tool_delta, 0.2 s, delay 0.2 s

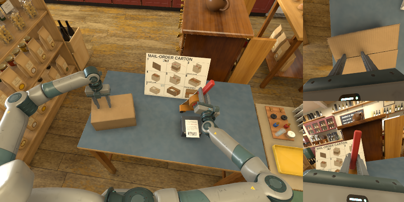R 285 801 619, 4 8 100, 93 36 -7, 22. L -311 901 584, 1 100 -8, 100 0 9, 60. Base. Camera 1029, -1 82 57, 100 2 0

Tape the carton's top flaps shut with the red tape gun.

R474390504522496476478 L500500503500499500499 B500500500
